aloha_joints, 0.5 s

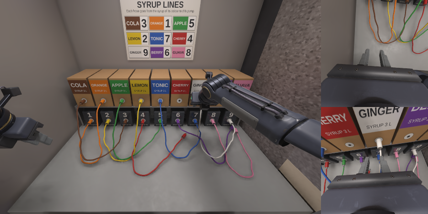R joints -18 14 3 79 -41 53 31, 590 -190 211, 71 -5 -70, -6 -100 0, 30. L joints -29 -21 -23 87 -28 86 -4, 341 387 217, 43 0 -90, 0 -100 0, 30. Torso joints 338. Base. Head 0 31. Camera 61 1 515, 86 0 -52, 0 -100 0
[-0.503, -0.361, -0.410, 1.526, -0.494, 1.502, -0.072, 0.27, -0.313, 0.249, 0.051, 1.378, -0.718, 0.927, 0.537, 0.28, 0.338, 0.000, 0.000, 0.000, 0.001, 0.542]

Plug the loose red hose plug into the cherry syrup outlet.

[-0.503, -0.361, -0.410, 1.526, -0.494, 1.501, -0.072, 0.27, -0.508, 0.238, 0.011, 1.706, -1.041, 0.932, 1.160, 0.28, 0.338, 0.000, 0.000, 0.000, 0.000, 0.544]
